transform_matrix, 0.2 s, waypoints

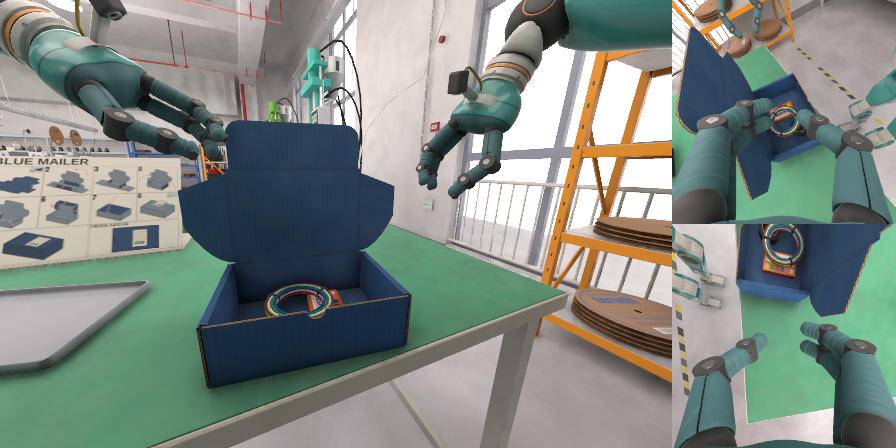R 530 -239 212, 9 42 -90, 95 25 21, 36, tips 0 -27 145, 12 26 146, -12 26 146. L 490 96 263, -7 -82 -57, -92 27 -27, 27, tips 0 23 144, 12 -21 146, -12 -21 146. Base. Head -9 14. Camera 199 -15 236, 96 -15 -24, -16 -99 0
right matrix: -0.310 0.946 0.093 0.530 0.875 0.245 0.418 -0.239 0.373 0.211 -0.904 0.212; gripper: 0.036; thumb: 0.000 -0.027 0.145; index: 0.012 0.026 0.146; middle: -0.012 0.026 0.146
left matrix: -0.374 -0.924 -0.074 0.490 -0.510 0.271 -0.817 0.096 0.775 -0.268 -0.573 0.263; gripper: 0.027; thumb: 0.000 0.023 0.144; index: 0.012 -0.021 0.146; middle: -0.012 -0.021 0.146
base: 0.000 0.000 0.000
head: -0.158 0.245

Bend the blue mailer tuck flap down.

right matrix: -0.191 0.976 0.102 0.541 0.867 0.119 0.485 -0.237 0.461 0.181 -0.869 0.218; thumb: 0.000 -0.028 0.145; index: 0.012 0.025 0.146
left matrix: -0.263 -0.965 -0.014 0.497 -0.469 0.140 -0.872 0.112 0.843 -0.223 -0.489 0.274; gripper: 0.032; thumb: 0.000 0.025 0.145; index: 0.012 -0.024 0.146; middle: -0.012 -0.024 0.147
base: 0.000 0.000 -0.001
